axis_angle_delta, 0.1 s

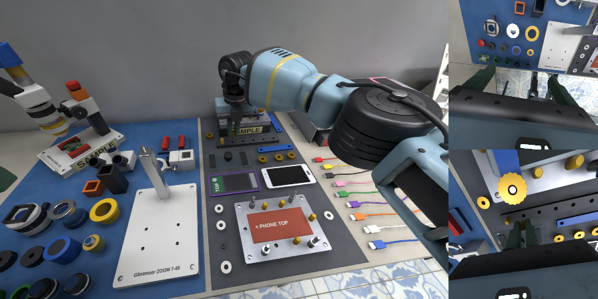R 662 -45 53, 0 1 -100, 11 -99 -1, 10. L 335 300 264, 1 1 -100, 0 -100 -1, 110. Base. Camera 223 -2 415, 71 -2 -71, -3 -100 0

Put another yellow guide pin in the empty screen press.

right position: -2.5 -0.1 2.2; rotation: -0.16 0.96 0.24 0.1; gripper: 0.0
left position: 0.0 0.0 0.0
base: 0.0 0.0 0.0
